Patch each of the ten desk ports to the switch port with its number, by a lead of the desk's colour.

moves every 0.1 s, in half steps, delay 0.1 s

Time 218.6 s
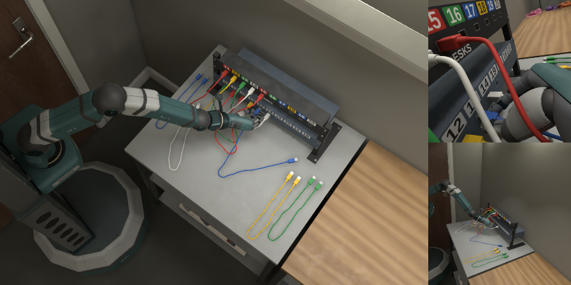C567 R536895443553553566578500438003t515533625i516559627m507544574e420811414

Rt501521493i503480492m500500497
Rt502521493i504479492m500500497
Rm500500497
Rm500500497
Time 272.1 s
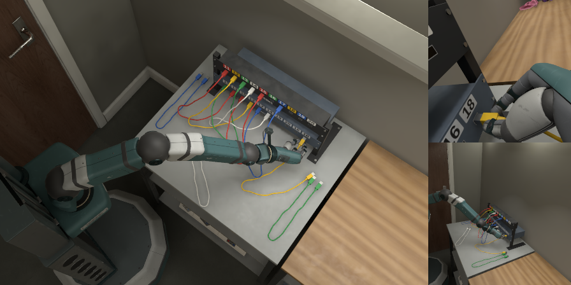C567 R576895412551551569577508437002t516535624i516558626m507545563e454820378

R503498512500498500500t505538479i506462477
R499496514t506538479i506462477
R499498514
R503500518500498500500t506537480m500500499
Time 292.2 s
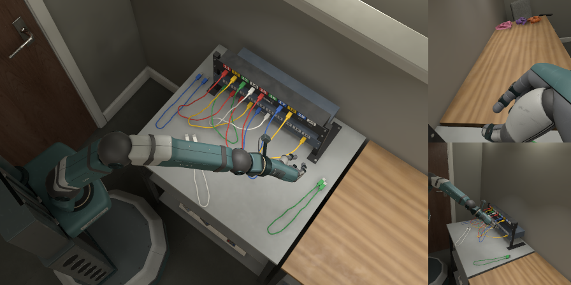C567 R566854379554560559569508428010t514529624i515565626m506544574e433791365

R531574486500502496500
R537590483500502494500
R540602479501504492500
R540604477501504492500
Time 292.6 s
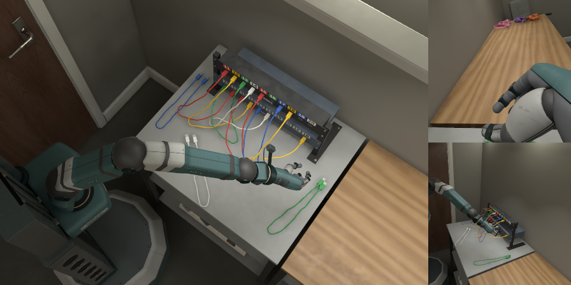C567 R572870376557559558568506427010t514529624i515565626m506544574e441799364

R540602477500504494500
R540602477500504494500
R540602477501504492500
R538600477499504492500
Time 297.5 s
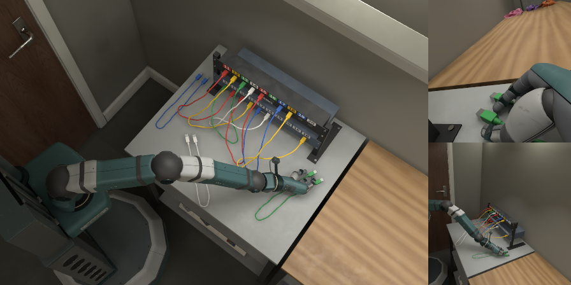C567 R585917389559553561572500431012t515528624i516565626m506544574e462840370

R504506502
R502506502500500500500
Ri499501500
R500504500
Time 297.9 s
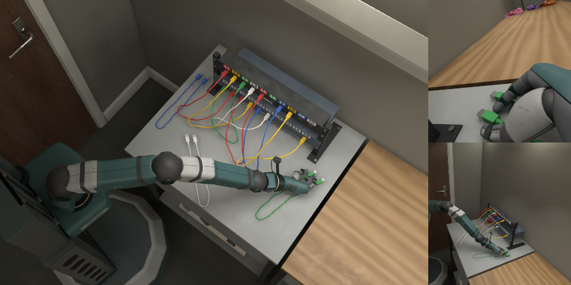C567 R586917389558553561572500431012t516528624i516565626m506544574e462841370

hold
Rt499504500i500495500
hold
R498504500t499504500i500494500
Rt499504500i500493500
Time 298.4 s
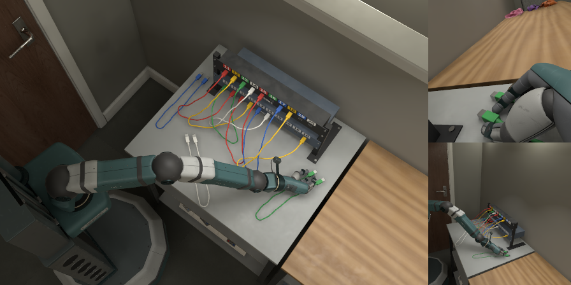C567 R586917389559553561572500431007t516531624i516562626m506544574e462841370

Rt499504500i501493500
Rt499500500i500496499
Rt500507498i502491497m500500499
Rt500514495i502485494m500500497
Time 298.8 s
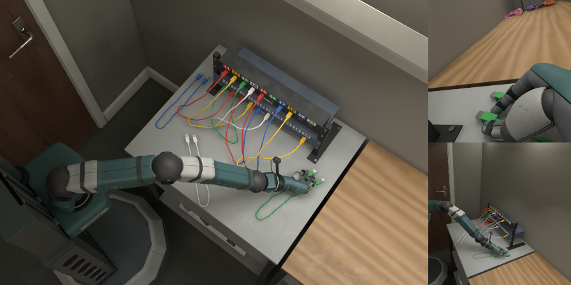C567 R586917389559553561572500431004t516532625i516559626m506544574e462841370

Rt501519493i503481492
Rm500500497
Rt501518494i504481493m500500497
Rm500500497
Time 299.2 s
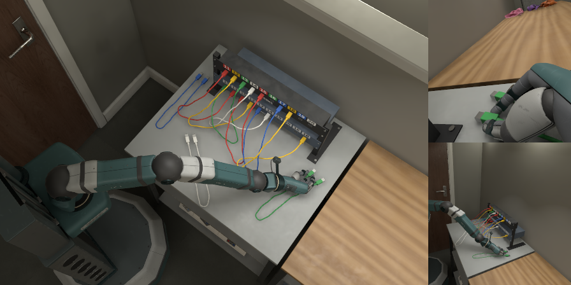C567 R586917389559553561572500431002t516534624i516557626m506544570e462841370

Ri502481492m500500497
hold
Rm500500497
hold
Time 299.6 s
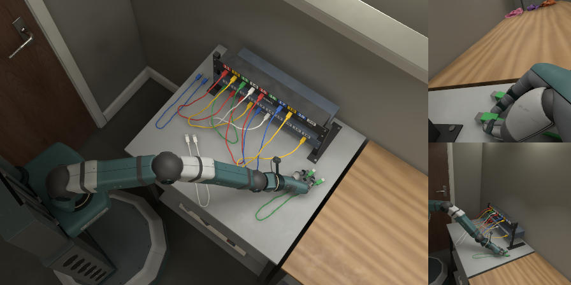C567 R586917389559553561572500431002t516534624i516557626m506544566e462841370

R500500500m500500497
R498486500
R496468500
R486444501t502512496i503486495m500501498
R473432506502500500500t502507498i502491497
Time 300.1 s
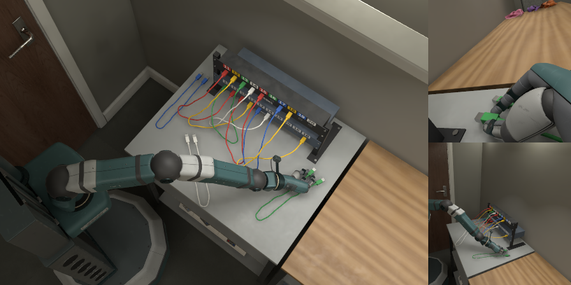C567 R585911389559553561572500431002t515534624i516557626m506545563e460835370

R455420513
R440418517502498502500t501510497i501489496
R429424531502496502500t501512496i501487495
R426442548502492502500t501514496i502485495
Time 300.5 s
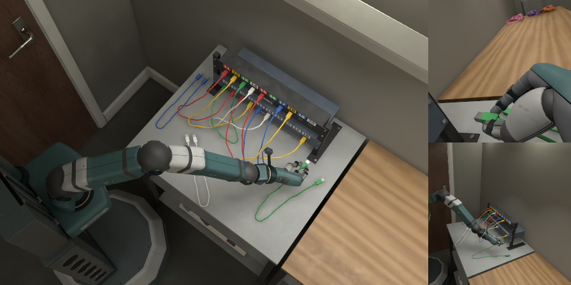C567 R573895393557552563573502432003t516533624i516557626m506545562e452815371

R436478573502490502500t502515495i503484494
R453512589502488502500t502517495i503482493
R477524585502488500500t502515495i503483493
R499518568502490500500t502509497i502489496
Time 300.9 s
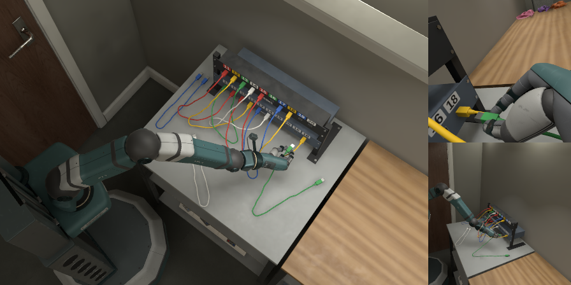C567 R563893407552552568578503437002t516534624i516557626m506545562e448809375

R512508547t501508498i501491497
R515504533500496500500
R511500519500498500500
hold
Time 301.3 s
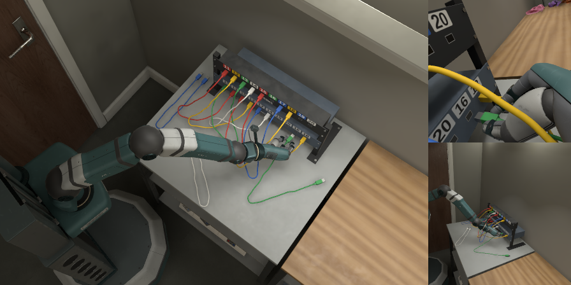C567 R565895416549551570580503441003t516533624i516558626m506545562e450813379

R500500500
hold
R502500500
R504500504502500502500
R507500509
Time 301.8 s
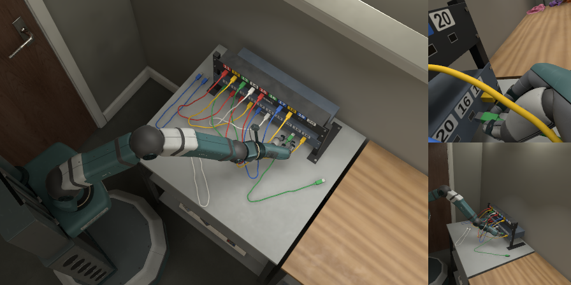C567 R566895416549551570580504441003t516533624i516558626m506545562e450813380

R509500509502500502500
R508500507
R504500504
hold
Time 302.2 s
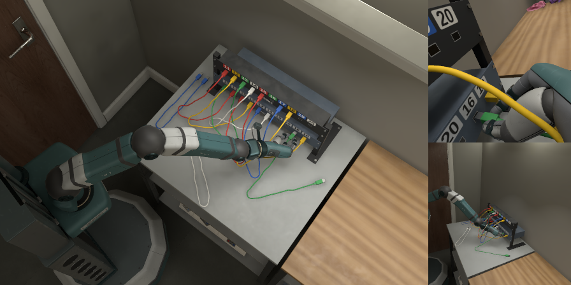C567 R567895418549551571580506441003t516533624i516558626m506545562e450815380

R500500502
R502500502
R504500504
R504500506500500500500
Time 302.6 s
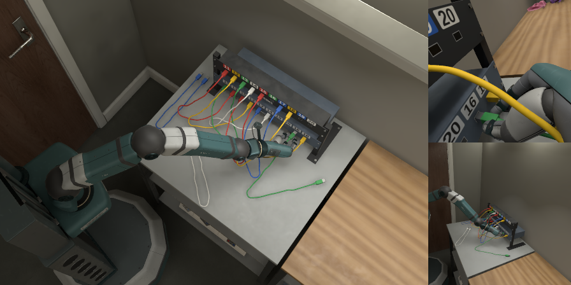C567 R568895418549551571580506441003t516533624i516558626m506545562e451815381

R504500504t502510497
Rt503512497i502488496
R502502502t503513496i502486495
Rt503515495i502485494
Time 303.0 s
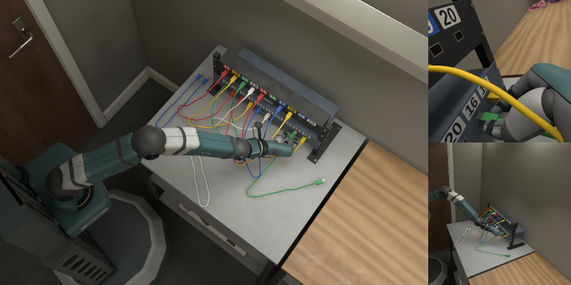C567 R568895419548551571581506441003t515533624i516557626m506545562e451816381

Rt504520493i504480492m500499501
R502500504t505532485i506469483
R503498508t506538480i507462477
R503496512500498500500i504461476
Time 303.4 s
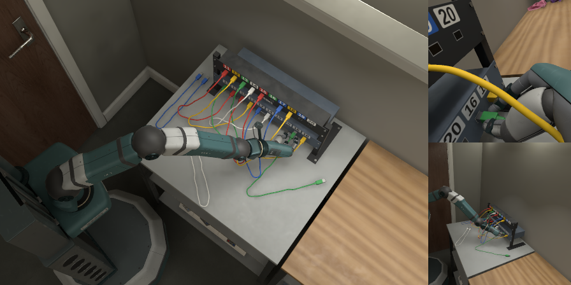C567 R568895419548551571581506441001t516535624i519557626m506545563e451816381

R501498512i507461476
R503500516m500501500
R504500520500498500500
R508500527500496500500
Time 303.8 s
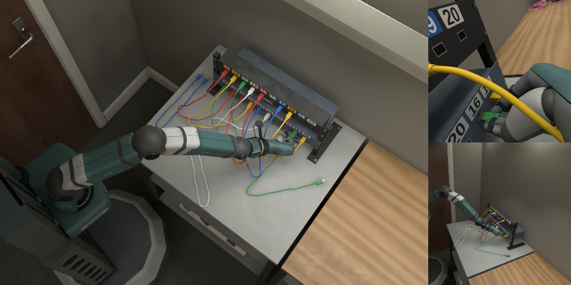C567 R569895420548551571581506441001t515536623i516558626m506545563e451816381

R512500531
R508502529
R504500524t506536481
hold
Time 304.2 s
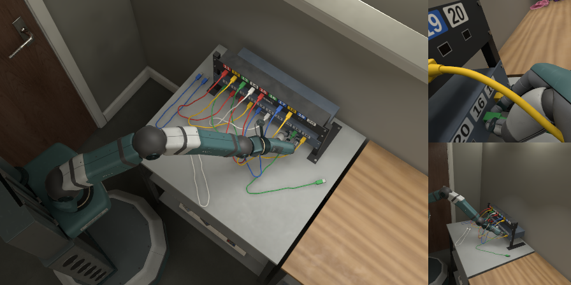C567 R570895421547551572581506442000t514537623i516558626m506545563e452817382

hold
R501502508500500498500t505527488i506468484
R498502496t502510497i502488496
R498502496t500499500i500501500
R498502496500500500500t499497500i499503500
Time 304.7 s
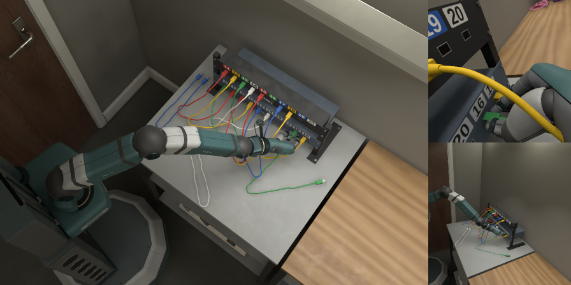C567 R569895421548551571581506442001t514536623i516559626m506545563e451817381

R496498494t499495500i499504500
R493490487500502500500t500494500i499505499m500499505
R490482479t502496501i500503499m500500505
R484476475500502500500m500500505
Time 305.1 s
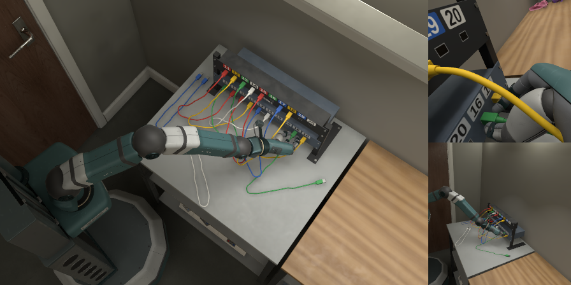C567 R568894419549551571581506441009t513530623i515565626m506545566e450814380

R476468468496502504500i500499500m500501504
R471462462493502510500i500499500m500498505
R471466466491502509500
R476474472491500509500m500499503
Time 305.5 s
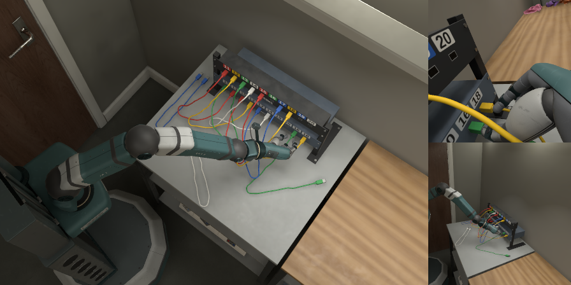C567 R564888412548554569579506439011t515529624i515565626m506545571e446807377

R482480479493500508500
R487484483496500506500
R493492491498500504500
hold
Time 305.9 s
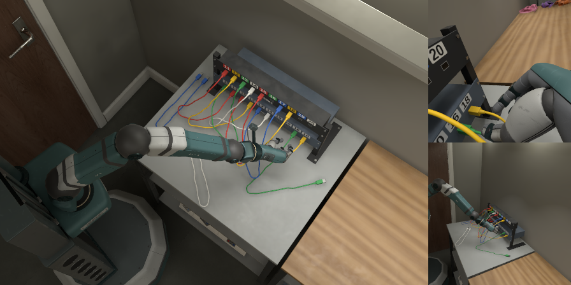C567 R559883407545560566579508439010t515529624i515565625m507543574e442801375

hold
R513512487500502498500t500505500i500495500
R526524470500506496500
R542540453500508494500t500505500i501495500
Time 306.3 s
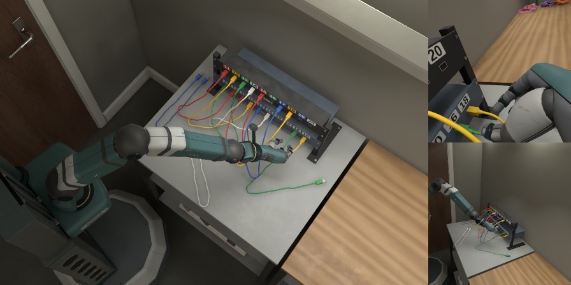C567 R560884406546560566578508438008t515530624i515563626m507543574e442801375

R553548442500510494500t500501500i500498500
R557554436501510492500t501509497i502490497m500500499
R559556434501512492500t500502500i500498500m500500501
R559558436501510492500t500508498i501493498m500500499
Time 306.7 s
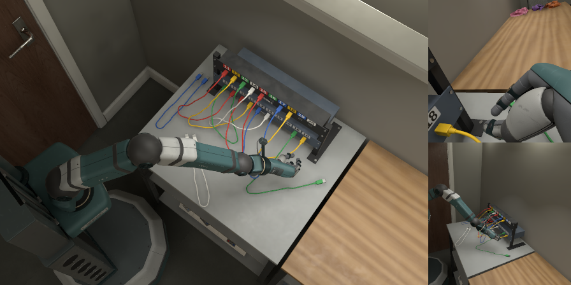C567 R571893395552558563575505434000t515536624i516557625m506544574e450812371

R559558442501510492500t501514495i502486494m500500497
R550552454501508492500t500498501i500503501m500500501
R539542467500506494500i499506502m500500502
R528530476500504496500
